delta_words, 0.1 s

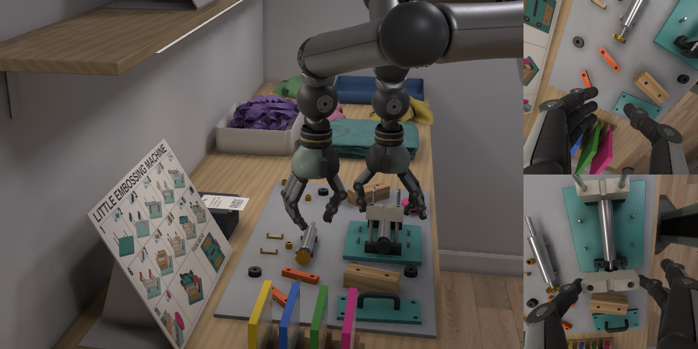R 263 632 1477, 1 100 1, 98 0 -19, 74, tips 0 -47 145, 23 78 145, 0 45 147, -23 79 145. L 98 588 1328, -1 100 0, 97 1 23, 38, tips 0 28 145, 23 -27 147, 0 -27 147, -23 -27 147. Base. Camera 765, 0 35 94, 100 1 0

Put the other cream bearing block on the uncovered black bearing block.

R down 22 tipaway 0 close 15t500517498i500500500m500475496r500500500 L right 0 open 1t500501500i500500500m500499500r500499500 B500500500
